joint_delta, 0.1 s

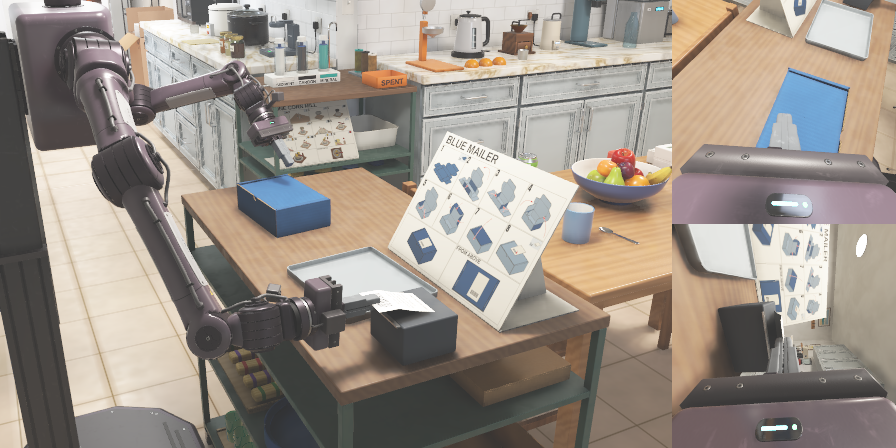R joints -8 70 -54 44 70 27 22, 420 -665 962, 99 8 -7, 7 0 100, 0. L joints 36 29 -30 90 -72 -18 43, 557 45 998, 25 -66 -71, -93 -36 0, 0. Torso joints 821. Base. Camera -98 -1612 1545, 40 84 -38, 90 -43 -1

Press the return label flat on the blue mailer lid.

R425625470700531377448500 L501500501498499501499500 B500500500
